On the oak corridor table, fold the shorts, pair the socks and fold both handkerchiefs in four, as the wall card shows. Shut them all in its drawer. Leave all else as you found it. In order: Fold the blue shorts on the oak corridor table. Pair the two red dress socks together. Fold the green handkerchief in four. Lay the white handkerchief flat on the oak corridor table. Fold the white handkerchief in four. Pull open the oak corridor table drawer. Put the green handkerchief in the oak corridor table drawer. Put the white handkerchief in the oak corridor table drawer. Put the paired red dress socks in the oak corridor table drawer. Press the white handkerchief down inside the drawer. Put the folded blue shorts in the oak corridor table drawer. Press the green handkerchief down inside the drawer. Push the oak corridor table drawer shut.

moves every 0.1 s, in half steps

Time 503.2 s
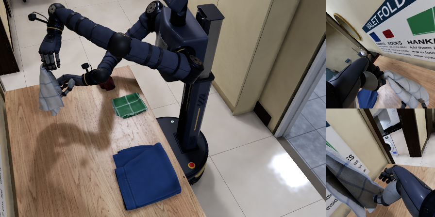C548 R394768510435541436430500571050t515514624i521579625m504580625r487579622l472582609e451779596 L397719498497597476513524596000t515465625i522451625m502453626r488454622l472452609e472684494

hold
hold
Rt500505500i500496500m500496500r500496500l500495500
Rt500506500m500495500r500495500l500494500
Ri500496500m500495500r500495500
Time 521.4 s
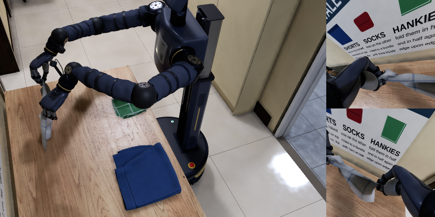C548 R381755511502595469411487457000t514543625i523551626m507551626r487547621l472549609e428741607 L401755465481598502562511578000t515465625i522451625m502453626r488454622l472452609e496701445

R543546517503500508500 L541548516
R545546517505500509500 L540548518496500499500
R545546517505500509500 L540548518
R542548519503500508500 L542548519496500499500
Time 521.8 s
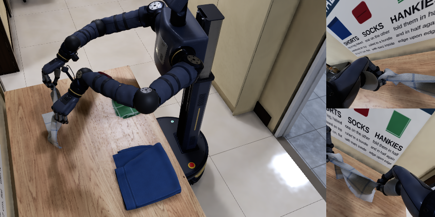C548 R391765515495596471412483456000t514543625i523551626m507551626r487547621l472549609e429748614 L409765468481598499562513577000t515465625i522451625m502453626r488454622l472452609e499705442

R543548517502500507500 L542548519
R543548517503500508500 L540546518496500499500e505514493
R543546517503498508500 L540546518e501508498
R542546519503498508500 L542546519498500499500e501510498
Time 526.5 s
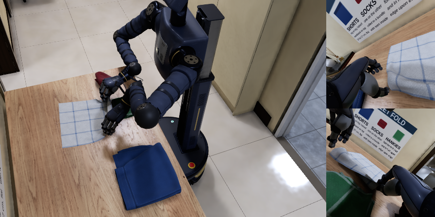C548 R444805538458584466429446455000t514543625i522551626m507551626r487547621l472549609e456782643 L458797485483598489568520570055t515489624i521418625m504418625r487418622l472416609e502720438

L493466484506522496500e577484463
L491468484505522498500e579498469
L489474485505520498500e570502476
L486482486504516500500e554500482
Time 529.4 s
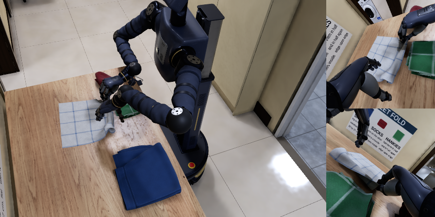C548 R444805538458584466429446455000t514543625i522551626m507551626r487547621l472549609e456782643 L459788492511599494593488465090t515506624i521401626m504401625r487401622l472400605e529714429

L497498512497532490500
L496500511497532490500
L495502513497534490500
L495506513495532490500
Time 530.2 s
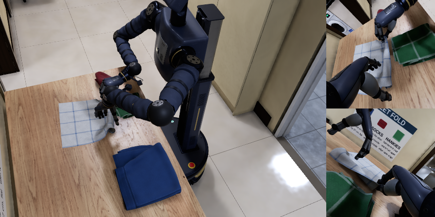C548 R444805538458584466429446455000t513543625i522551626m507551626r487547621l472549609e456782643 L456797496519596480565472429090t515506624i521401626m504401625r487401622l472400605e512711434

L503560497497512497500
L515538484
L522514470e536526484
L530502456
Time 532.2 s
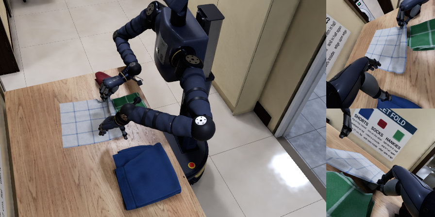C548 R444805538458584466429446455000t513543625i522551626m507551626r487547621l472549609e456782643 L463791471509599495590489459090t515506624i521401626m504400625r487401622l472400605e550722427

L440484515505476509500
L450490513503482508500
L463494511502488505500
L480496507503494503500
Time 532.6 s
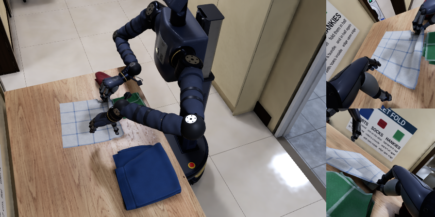C548 R444805538458584466429446455000t513543625i522551626m507551626r487547621l472549609e456782643 L453789474506600499595494469090t515506624i521401626m504400625r487401622l472400605e541720427

hold
hold
hold
hold
hold
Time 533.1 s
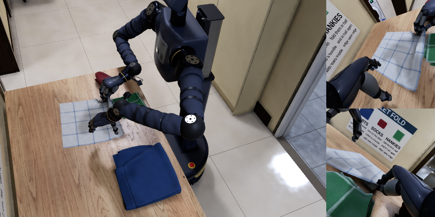C548 R444805538458584466429446455000t513543625i522551626m507551626r487547621l472549609e456782643 L453789474505600499595495470090t515506624i521401626m504400625r487401622l472400605e541720427

R499498502t505529486i497483493m498491495r500502501l500502500 L499500502500498500500
R499496502t503510494i499498498m498502498r500512502l499509501 L497500501500496500500e496494500
R499496504t502488499i499514500m498516499r500520501l499519501 L495502502500496500500e491492501
R499496504t502480500i499518500m500522501r500520500l500521500 L493502502499496502500
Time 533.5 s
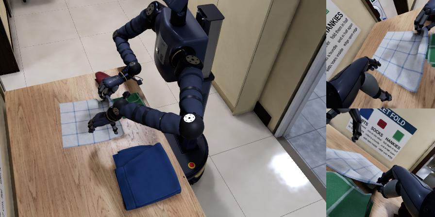C548 R444804539458584466429446455004t514540623i522557626m504560625r487561623l471562610e456781643 L452789474505600499596495472090t515506624i521401626m504400625r487401622l472400605e540719427

R499494504t502476501i498520499m500518500r501511499l501513499 L495500502499496502500
R499494502t500486501i499511500m500507500r500507499l501507499 L495500502500496500500
R499496504t500496500i500504500l501504500 L495502502500496500500
R499496504r500503500 L496502500502496501500
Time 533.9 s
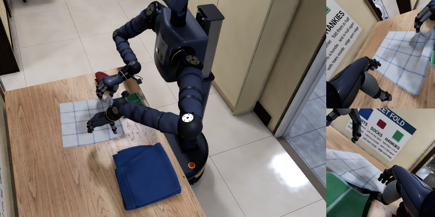C548 R443803539458584466429446455036t515521624i521572626m504572625r487571621l472573610e455781644 L451789475505600499597495475090t515506624i521401626m504400625r487401622l472400605e538719427

R499496504i500499500 L496502500502496501500
R500496504 L496500500500494500500
R500496504 L495500502500494500500
R498496506 L495502502
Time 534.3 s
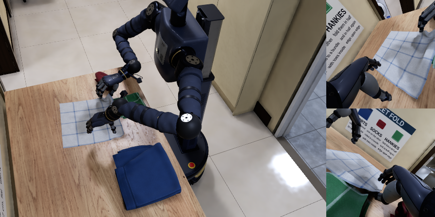C548 R443802540458584466429446455035t515522624i521572626m504572625r488572622l472574610e455781645 L450790475505600500598496479090t515506624i521401626m504400625r487401622l472400605e537719427

R498496506 L495502502499496502500
R500496504 L495500502
R501496503 L497500501500498500500
hold
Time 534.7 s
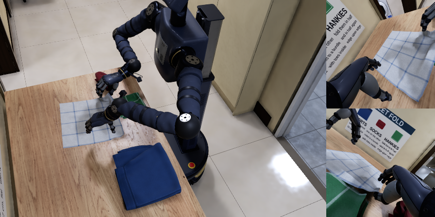C548 R443802541458584466429446455035t515522624i521572626m504572625r488572622l472574610e455780646 L449790475504600500598496480090t515506624i521401626m504400625r487401622l472400605e536719427

hold
R496490511501500496500 L494502504502494501500
R493480519505500493500 L487504506502488501500
R490472513507500488500e480474503 L483504506502486501500
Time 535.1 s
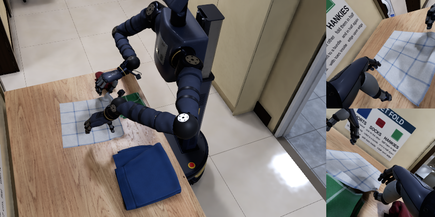C548 R442799543461586468427450454035t515522624i521571626m504572625r488572622l472574610e454778647 L448790476504600501599497486090t515506624i521401626m504400625r487401622l472400605e535720428

R490470505510502485500e474476485 L481504505501486503500
R483468493511504483500e469480471 L483504504501488503500
R482470486511504483500 L489506502502490501500
R488480491 L493502502502494501500
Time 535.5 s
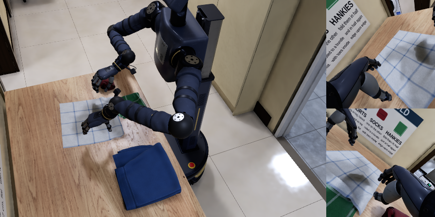C548 R439793542471592475421462452035t515522624i521571626m504572625r488572622l472574610e448774643 L444791477503600503600498494090t515506624i521401626m504400625r487401622l472400605e531720428

R496492499
R500498500500500500500
hold
hold
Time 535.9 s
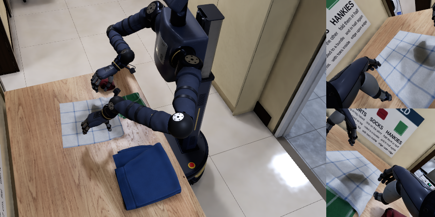C548 R439792542471593476420463452035t515522624i521571626m504572625r488572622l472574610e447773642 L444791477502600503600498495090t515506624i521401626m504400625r487401622l472400605e530720428

hold
hold
R488492493506502491500t500492500i500508500m500508500r500508500l500508500 L497500503500496500500
R476484484510504485500t500483500i500517500m500516500r500513500l500516499 L490502503499490502500
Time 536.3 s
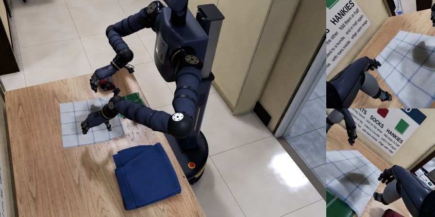C548 R437791541475594478419467452043t515518624i521576626m504576626r488576622l472579610e446773640 L444791477502600503600498497090t515506624i521401626m504400625r487401622l472400605e530720428

R469484479511506483500t500476500i500523500m500523500r500521500l500521496 L486504503501488503500
R469492479511506483500t500480500i500518500m500519500r500517500l500516495 L488506504502490501500
R471496480509508482500i500511500m500512500r500514500 L490504505502490501500
R471500480509510482500l500504498 L488502504502490501500
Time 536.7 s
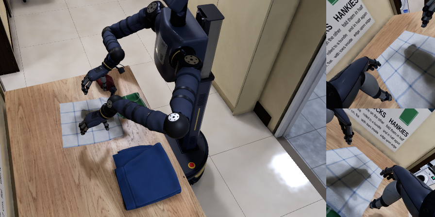C548 R432790537487598486413482455088t515495625i521598626m504598626r487597622l472598605e442770632 L441792478501600504600499505090t515506624i521401626m504400625r487401622l472400605e527721429

R471502476509510482500 L488502504502490501500
R471506476508508484500l500501500e485484462 L488504504501490503500
R473508476508508486500e489488468 L490504503499490502500
R474510479507508488500 L492502503500492500500
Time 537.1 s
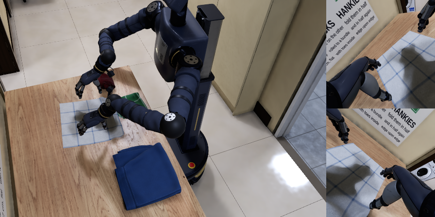C548 R426792532498600493409495460089t515495625i521599626m504599626r487599622l472600605e439768624 L439793479500600505599500512090t515506624i521401626m504400625r487401622l472400605e524722429

R481510484504506489500 L494500504500494500500
R485508490503504493500 L495502502500496500500
hold
hold
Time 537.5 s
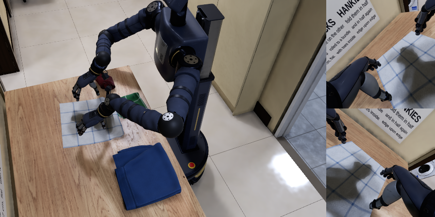C548 R423793530503600495408500462089t515495625i521599626m504599626r487599622l472600605e439768620 L438793479499600505599500514090t515506624i521401626m504400625r487401622l472400605e522722430

R500500500
hold
hold
R498510499 L500510500500498500500
R497520501500502500500 L501520498500496500500
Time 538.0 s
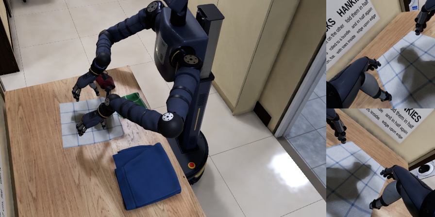C548 R423795530502600495407500462089t515495625i521599626m504599626r487599622l472600605e439768620 L438795479499600505599500515090t515506624i521401626m504400625r487401622l472400605e522722430

R495532502500504500500 L499530497500496500500
R493536502500504500500 L499536497500494500500
R496540500500504500500 L498540499500494500500
R497540501 L500540500500496500500
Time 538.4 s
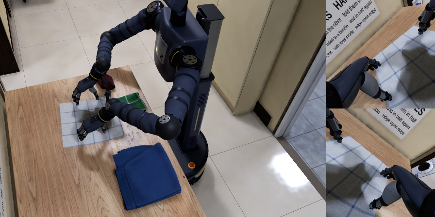C548 R422803530502600495406500465089t515495625i521599626m504599626r487599622l472600605e441771621 L437802479499600505598500519090t515506624i521401626m504400625r487401622l472400605e520726430

R500536500 L500536500
R500530500 L500530500
R500522500 L500522500e492508503
R500516500e499500502 L500516500e495502502
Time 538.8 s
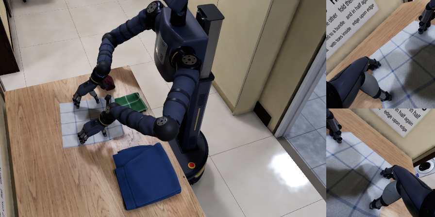C548 R422808530502600495406500465089t515495625i521599626m504599625r487599622l472600605e443774622 L437808478499600505598500519090t515506624i521401626m504401625r487401622l472400605e518729431

L500508500
Ri500500499
R500508500
hold
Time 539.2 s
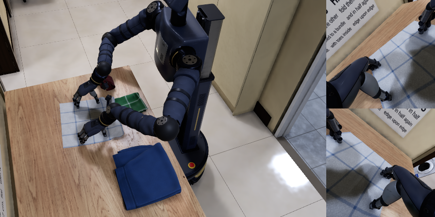C548 R422808530501600495406499465089t515495625i521599625m504599625r487599622l472600605e443773622 L437808478498600505598501520090t515506624i521401626m504401625r487401622l472400605e518729431

Rt500504500i500496500m500496500r500497500l500497502 Lt500495500i500503500m500505501r500504500l500501501
Ri500494500m500495500r500496500l500496502 Lt500494500i500504500m500506501r500505500l500502501
Rt500504500i500494500 Lt500494500r500505500l500503502
Rt500505500i500495500m500494501r500496500l500498501 Lt500494500i500504500r500505500l500505502
Rt500505500i500494500m500494501r500496500l500496502 Lt500494500i500504500m500505500r500505500
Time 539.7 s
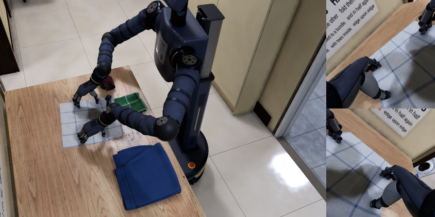C548 R422808530501600495406499465081t515499624i521592625m504597625r488595622l472596607e443773622 L437808478498600505598501519080t515499624i521405626m504403625r487407622l472404607e518729431

Rt500505500i500494500r500496500 Lt500494500i500504500m500505500r500505500l500501501
Rt500505500i500494500m500494500r500496500l500496502 Lt500494500i500504500m500500501r500505500l500507502
Rt500505500i500494500r500496500l500497501 Li500504500m500499501r500505500l500510502
Rt500505500i500494500m500494500r500496500l500496501 Lt500495500i500504499r500505500l500506501
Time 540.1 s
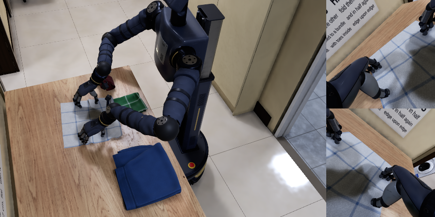C548 R422808530501600495406499465070t515504624i521584625m504593624r488590622l472590609e443773622 L437808479498600505598501519070t515493624i521411626m504404625r487413622l473414610e518729431

Rt500505500i500495500m500494501r500496500l500496500 Lt500495500i500504500r500505500
Rt500505500i500495500r500496500l500498500 Lt500495500i500505500r500505500
Rt500505500i500495500m500494501r500496500l500501499 Lt500495500i500506500r500505500
Rt500505500i500495500r500495500l499503498 Lt500496500r500505500l499497498
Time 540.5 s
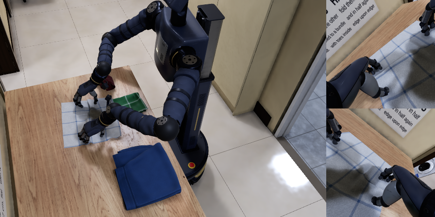C548 R422808530501600495406499465060t515509624i521577625m504590625r488585622l473582611e443773622 L437808479498600505598501519062t515488624i521417625m504404625r487419622l473418611e518729431

Rt500505500i500495500m500495500r500495500 Lt500496500i500505500r500505500l499497498
Rt500505500i500496500m500495500r500495500 Lt500496500i500505500r500505500l499493498
Rt500505500i500496500m500495500r500495500l499508498 Lt500496500i500505500r500505500l499492498
Ri500496500m500495501r500495500 Li500505500r500505500
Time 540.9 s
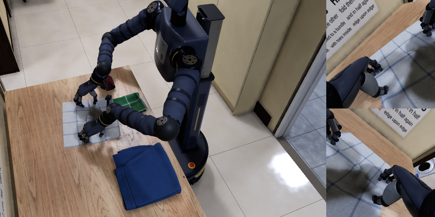C548 R422808530501600495406499465051t515513624i521572625m504585625r488578622l473584611e443773622 L437808479498600505598501519056t515484624i521423625m504404625r487426622l473414610e518729431

Rt500505500i500496500m500495501r500495500 Lt500497500i500505500r500505500
Ri500496500m500495501r500494500 Lt500497500i500505500r500505500
Rt499504500i500496500m500495500r500494500 Lt500497500i500505500r500505500
Rt499504500i500496500m500495500r500494500 Lt500497500i500505500r500505500
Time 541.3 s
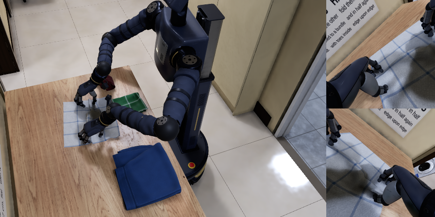C548 R422808530501600495406499465042t515517624i521567625m504581625r488571622l472590609e443773622 L437808479498600505598501519050t515482624i521429625m504405625r487431622l472410609e518729431

Rt500504500i500496500m500495500r500494500 Lt500497500i500505500r500505500
Rt500504500i500496500m500496500r500494500 Lt500497500i500505500r500506500
Rt500504500i500495500m500496500r500494500 Lt500502500i500505500r500506500
Rt500505500i500495500m500496501r500494500 Li500505500r500506499
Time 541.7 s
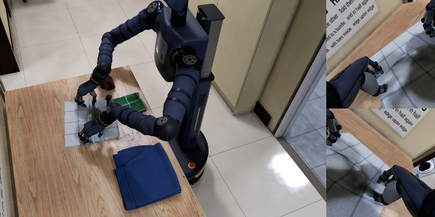C548 R422808530502600495406500465035t515519625i521562625m504576625r488564622l472590609e443773622 L437808479498600505598501519045t515480624i521435625m504405625r487437622l472410609e518729431

Ri500495500m500496501r500494500 Li500505500r500506499
Rt500505500i500495500m500496501r500494500 Li500505500r500506500
Rt500505500i500495500m500495500r500494499 Li500506500m500498500
Rt500505500i500495500m500495500r500494499 Li500507499r500505500
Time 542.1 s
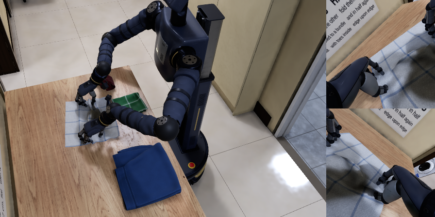C548 R422808530502600495406500465025t516523625i521555626m504571625r488556622l472590609e443773622 L437808479498600505598501519045t515482624i521439626m504406625r487443622l472410609e518729431

Rt499506500i500495500m500495500r500494500 Li500508499r500506500
Ri500494499m500496500 Li500507499r500506500
Rt500506500i500494499m500496501r500495500 Li500504499m500501500r500503500
Rt500507499m500496500r500496500 Lt501487498i500506497m500504500r500482499
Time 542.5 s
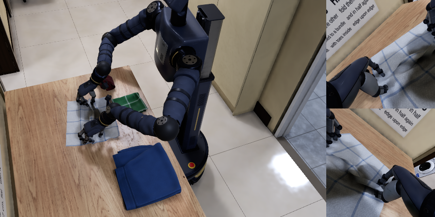C548 R422808530502600495406500465015t515527625i521549625m504566625r488550622l472590609e443773622 L437808478498600505598501519042t515482624i521445626m504405625r487450622l472410609e518729431

Rt500507499m500495500 Lt502475494i499512495m500508500l501501500
R499510502t500506500m500495500 Lt503467490i499515493m500511500
Rt500505500m500496500 Li499512495m500511500r500497500l500501500
Rt500505500m500496501 Lt502480492i499513495m500510499r500503500l500502501
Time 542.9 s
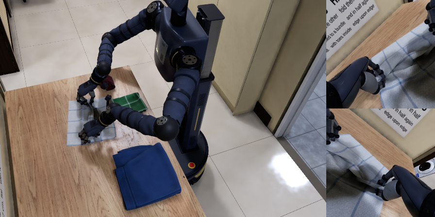C548 R422808530502600495406500465006t515533625i521547625m504561625r488547622l472590609e443773622 L437808479498600505598501519015t515463621i522452623m504414625r487431621l473411609e518729431

Rt500507499m500495500 Lt503481493i498515495m500507500r500505500
Rt500502499i500501500m500495500 Lt504481493i498517494m500506500r500505500
Rm500495500 Lt505479492i500518492m500505500r500505500l500499500
Rm500495500 Lt505483493i499516492m500506500r500505500
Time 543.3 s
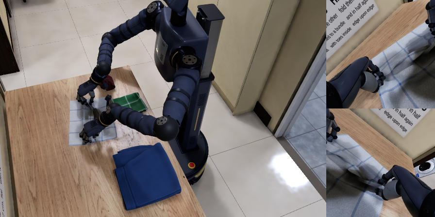C548 R422808530502600495406500465004t515533625i521549625m504556625r488547622l472590609e443773622 L437808479498600505598501519003t512457620i521456624m504422624r487438621l472413610e518729431

Rt500503499i500501500m500500499 Lt506483493m500505500r500505500
Rt501515496i499495498m500498499 Lt507484493m500505500r500504500
Rt502526490i499489495m500495497l500499500 Lr500503500
Rt504532485i498484492m500492496 Lt507486494m500503500r500503500
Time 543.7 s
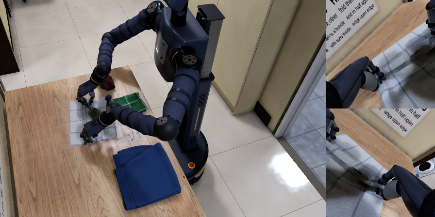C548 R422808530502600495407500465001t515536624i521550625m504555625r488547622l472590609e443773622 L437808479499600505598500519000t511452618i521458623m504427624r487442622l472412610e518729431

Rl500498500 Lt507486494
Rl500498501 Lm500502500r500502500
Rm501493497l500497501 Lt507486493r500502500
Rt504526487l500498500 Lm500502500
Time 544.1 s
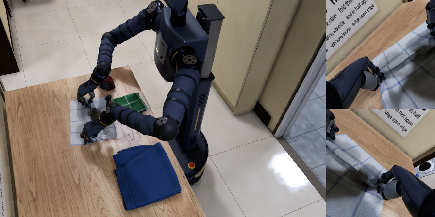C548 R422808530502600495406500465000t514541622i523550625m504555624r488545621l472587610e443773622 L437809479499600505598500519000t511451618i521458623m504428624r487444622l472412610e518729431

Rl501500500 Lt507486493
Rl500501500
hold
Rl500501500 Lm500502500r500502500
hold
hold
hold
Lt507486493
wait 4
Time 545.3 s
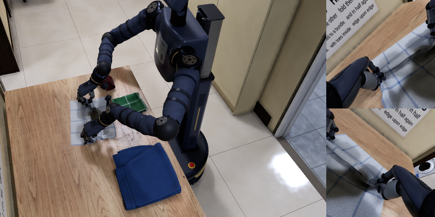C548 R422808530502600495406500465000t514542622i523550625m504555624r488545621l472588609e443773622 L437808479499600505598500519000t511450618i521458623m504429624r487445622l472412610e518729431

R500500500 L503498499
R500492500 L503488499
R500480500 L500478500
R502472501i496483492 L497470501t507486493
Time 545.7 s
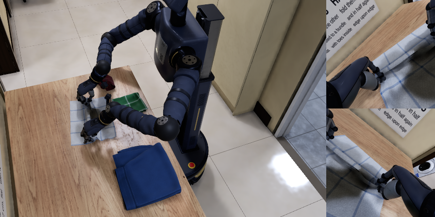C548 R422806530502600495406500465000t513543621i523550625m504555625r488546621l472588609e442773622 L437805478499600505598500520000t511450618i521458623m504430624r487446622l472412610e519728431

R502468501 L499468502
R500470500 L500470500
R500472500 L501474498
R500476500 L501478498
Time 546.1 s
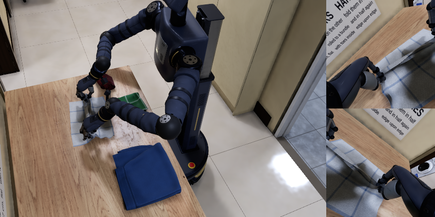C548 R422799531502600495406500465000t511543621i520550625m504555625r488547622l472588609e441771621 L437799478499600505598500520000t511450618i521458623m504430624r487446622l472412610e520725430

R500482500 L500482500
R500488500 L499486502
R500494500
L500498500
